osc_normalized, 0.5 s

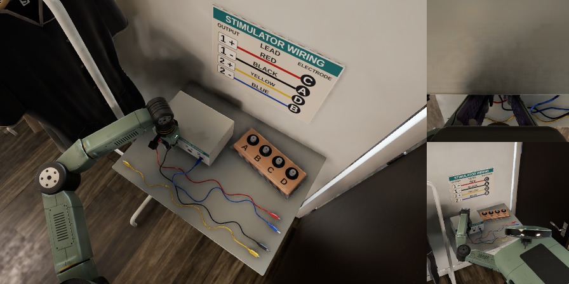R 778 75 53, 1 0 -100, -14 -99 0, 11. Base. Camera 441 -267 1020, 39 19 -90, 44 -90 0

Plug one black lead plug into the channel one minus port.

[0.000, 0.000, 0.000, 0.000, 0.000, 0.000, 0.53, 0.000, 0.000, 0.000]
